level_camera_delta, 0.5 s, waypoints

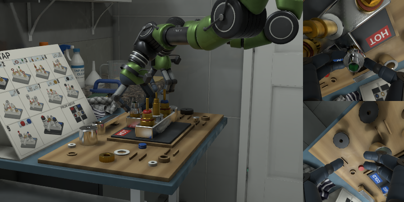R 32 288 1497, 0 100 0, 60 0 -80, 38, tips 0 -28 130, 12 27 131, -12 27 130. L -50 304 1278, 2 100 1, -87 2 -49, 32, tips 0 26 128, 12 -23 130, -12 -22 130. Base. Camera 379, 0 21 98, 100 0 0

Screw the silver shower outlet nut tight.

R500500500500500500499t500499500i500500500m500500500 L499499499499480502508t500504500i500496500m500496500 B500500500
